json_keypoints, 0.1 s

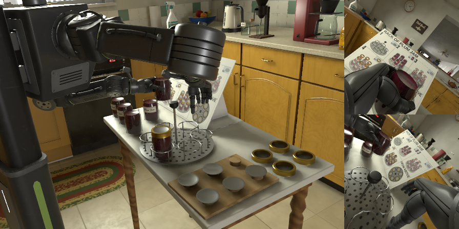R 382 -288 170, 1 1 -100, 94 35 1, 76, tips 13 -5 105, 18 84 106, 3 84 106, -11 84 103, -24 84 88. L 473 -68 177, 30 -94 -18, -95 -31 0, 53, tips 14 -4 104, 17 -69 105, 3 -70 105, -11 -73 102, -24 -74 91. Base. Camera -354 -848 532, 68 62 -39, 65 -75 -7
{"right": {"points": [380.8, -288.1, 290.4, 336.7, -304.6, 169.9, 426.8, -270.5, 170.8], "thumb": [12.7, -5.0, 104.5], "index": [17.9, 83.8, 105.5], "middle": [3.1, 84.1, 105.7], "ring": [-10.9, 84.0, 102.5], "little": [-23.5, 83.8, 88.0]}, "left": {"points": [437.0, 44.7, 198.4, 438.3, -79.0, 177.0, 508.1, -56.5, 176.9], "thumb": [13.6, -3.9, 104.0], "index": [16.9, -69.4, 104.7], "middle": [3.0, -70.1, 105.1], "ring": [-11.1, -72.6, 102.0], "little": [-23.8, -73.7, 91.2]}, "base": [0.0, 0.0, 0.000]}

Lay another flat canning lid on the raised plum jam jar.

{"right": {"points": [331.1, -360.1, 255.4, 285.5, -374.7, 135.3, 377.5, -346.1, 135.5], "thumb": [12.7, -5.5, 104.5], "index": [17.2, 84.1, 105.6], "middle": [3.2, 83.9, 105.7], "ring": [-10.8, 83.9, 102.4], "little": [-23.6, 84.2, 87.9]}, "left": {"points": [454.4, 49.8, 198.9, 442.1, -71.2, 177.4, 500.4, -62.8, 177.2], "thumb": [14.8, -47.9, 94.0], "index": [16.8, -45.6, 100.1], "middle": [3.4, -57.0, 102.1], "ring": [-10.4, -65.1, 101.2], "little": [-22.4, -68.1, 92.2]}, "base": [0.0, 0.1, 0.000]}
